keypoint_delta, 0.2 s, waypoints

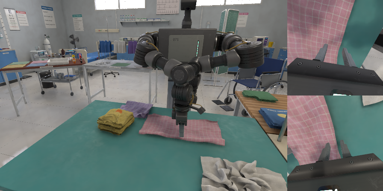R 182 449 649, 8 100 3, -25 5 -97, 32. L 241 446 829, -10 99 0, 27 2 96, 48. Base. Camera 1277, 0 37 93, 100 0 0

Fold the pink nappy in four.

R502505498499500503497501503 L494507502506501497506500498 B500500500
